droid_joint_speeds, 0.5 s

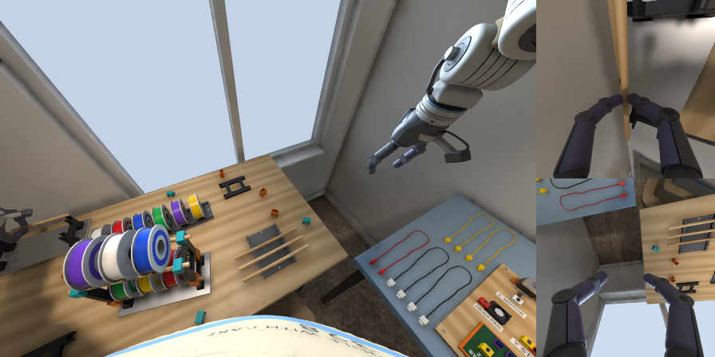R joints 136 33 -121 107 -72 24 53, 417 -270 1107, 17 0 -99, -28 96 -5, 52, tips 0 -34 146, 0 34 147. L joints 75 76 -105 46 -39 4 98, 342 802 873, 28 38 -88, -81 -40 -43, 5, tips 0 11 146, 0 -11 146. Torso joints 538. Base. Camera 97 5 1406, 67 2 -74, 3 -100 0

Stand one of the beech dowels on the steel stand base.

[0.00, 0.00, 0.00, 0.00, 0.00, 0.00, 0.00, 0.59, 0.000, 0.000, 0.000, 0.000, 0.000, 0.000, -0.03, -0.02, 0.01, 0.00, 0.02, -0.01, 0.03, 1.00, 0.000, 0.000, 0.000, 0.000, 0.000, 0.000, 0.000, 0.000, 0.000, 0.000]
